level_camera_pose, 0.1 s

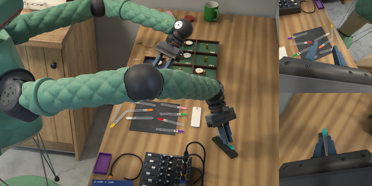R 342 1289 1308, 30 81 -51, -86 0 -50, 12. L 76 1171 1610, -51 67 -55, -73 0 68, 43. Camera 1353, 0 63 78, 100 0 0
R586822577530581449414500450012 L519793653449567445427500568043

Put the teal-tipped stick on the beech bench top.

R579824573530581449413500450000 L513797650451567444425500566043
